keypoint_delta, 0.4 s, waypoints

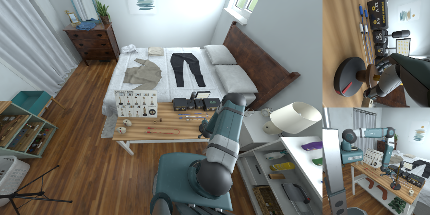R 440 931 450, 62 77 14, -17 -4 98, 71, tips 15 4 125, 21 92 125, 4 89 125. Base. Head 7 55. Camera 1019, 0 81 58, 100 0 0

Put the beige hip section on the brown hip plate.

R497496499500501495497500507t500495499i500501500m500504500 B500500500
